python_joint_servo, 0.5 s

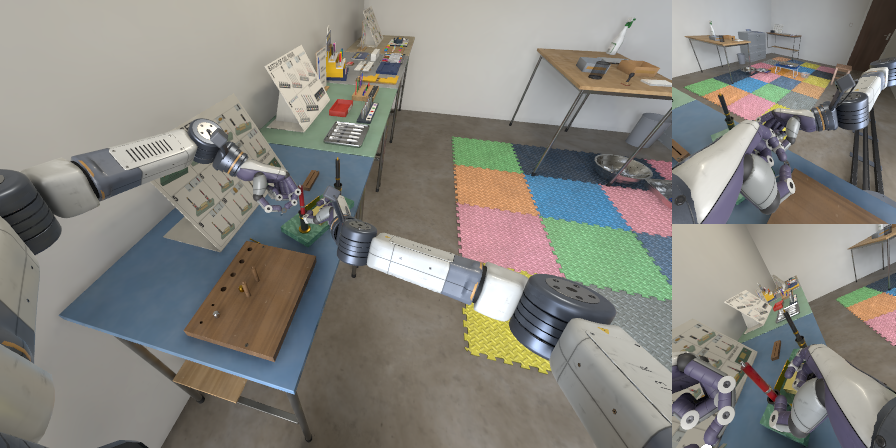R joints 65 8 -86 81 1 -45 147, 644 188 888, 29 85 -44, 94 -33 0, 15, tips 17 25 106, 17 68 108, 7 43 74, -10 40 66, -22 39 59. L joints 87 53 -95 73 142 -67 -27, 568 227 937, -47 -44 -77, -69 73 0, 1, tips 17 -34 106, 19 -56 109, 7 -44 67, -10 -42 59, -22 -40 54. Torso joints 633. Head 12 44. Camera 130 17 1349, 71 15 -69, 20 -98 0
right.servo_j([1.127, 0.132, -1.502, 1.414, 0.019, -0.780, 2.566])
right.gripper.move(0.015)
right.move_thumb(0.017, 0.025, 0.106)
right.move_index(0.017, 0.068, 0.108)
right.move_middle(0.007, 0.043, 0.074)
right.move_ring(-0.010, 0.040, 0.066)
right.move_little(-0.022, 0.039, 0.059)
left.servo_j([1.519, 0.926, -1.657, 1.272, 2.483, -1.176, -0.475])
left.gripper.move(0.001)
left.move_thumb(0.017, -0.034, 0.106)
left.move_index(0.019, -0.056, 0.109)
left.move_middle(0.007, -0.044, 0.067)
left.move_ring(-0.010, -0.042, 0.059)
left.move_little(-0.022, -0.040, 0.054)
torso.move(0.633)
head.move(0.206, 0.763)

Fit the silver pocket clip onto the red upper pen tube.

right.servo_j([1.129, 0.133, -1.501, 1.416, 0.022, -0.782, 2.565])
right.gripper.move(0.016)
right.move_ring(-0.010, 0.041, 0.066)
right.move_little(-0.021, 0.040, 0.059)
left.servo_j([1.383, 0.995, -1.519, 1.286, 2.539, -1.022, -0.255])
left.move_thumb(0.018, -0.037, 0.105)
left.move_index(0.019, -0.053, 0.107)
left.move_middle(0.007, -0.045, 0.067)
left.move_ring(-0.010, -0.041, 0.059)
left.move_little(-0.021, -0.040, 0.054)
torso.move(0.632)
